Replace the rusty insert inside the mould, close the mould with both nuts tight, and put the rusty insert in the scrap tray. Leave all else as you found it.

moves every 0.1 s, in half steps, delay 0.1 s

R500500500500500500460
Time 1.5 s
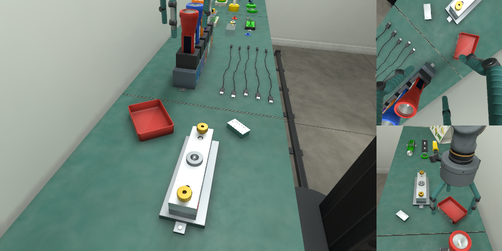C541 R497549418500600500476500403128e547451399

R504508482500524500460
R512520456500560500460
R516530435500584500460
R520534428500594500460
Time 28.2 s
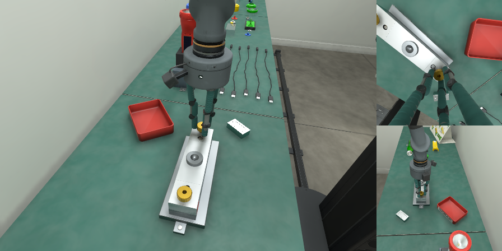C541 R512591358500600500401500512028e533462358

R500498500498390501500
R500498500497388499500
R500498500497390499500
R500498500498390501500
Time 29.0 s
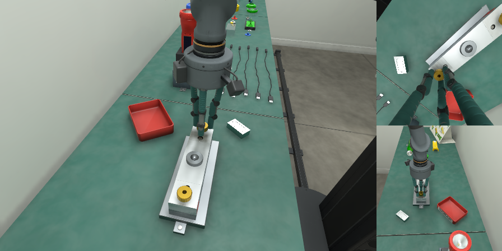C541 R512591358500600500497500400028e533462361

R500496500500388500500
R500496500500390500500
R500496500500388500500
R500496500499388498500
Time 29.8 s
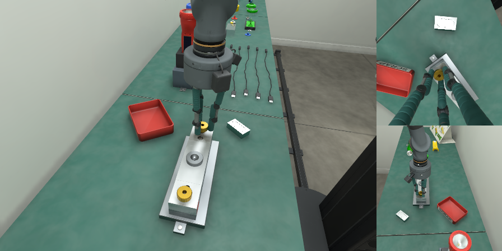C541 R512591358500600500600500507028e534463362

R500494500498388501500
R500494500498388501500
R500496500498394501500
R502500499500410500500
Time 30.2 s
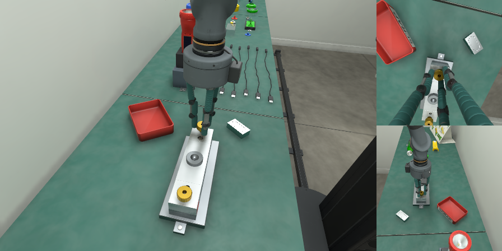C541 R512590358500600500562500578028e536462364

R500500500500430500500
R500500500500460500500
R501500502500486500500
hold
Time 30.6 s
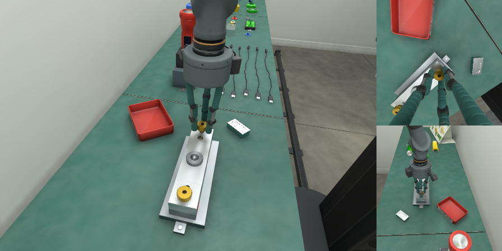C541 R512590358500600500524500597028e536463364

hold
R500486500
R501474502500506500500
R498474513500538500500
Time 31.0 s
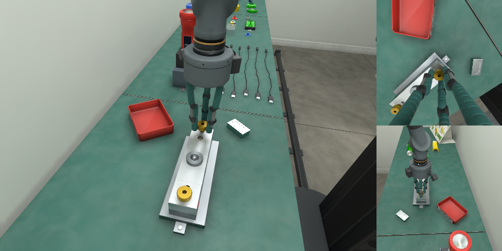C541 R512588358500600500524500597028e537460364

R495482527500574500500
R492498539499590498500
R492512543499596498500
R492520543502596499500
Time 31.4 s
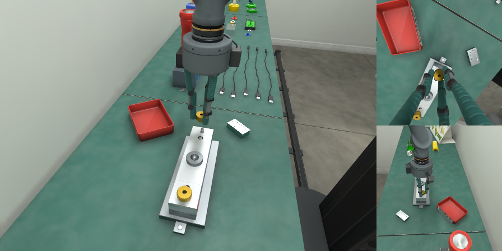C541 R511586365501600499571500571028e536460370

R493524541503596501500
R494528538503596501500
R493530536502596499500
R493532536500596500500
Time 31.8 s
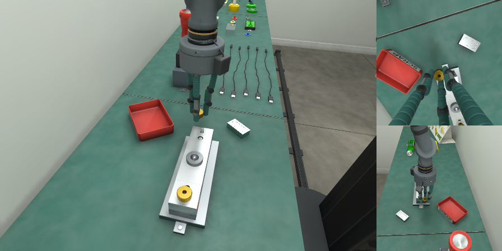C541 R509592374500600500600500506028e533465375

R493534534501598502500
R493538530503598501500
R496540525502594499500
R496542518501582502500
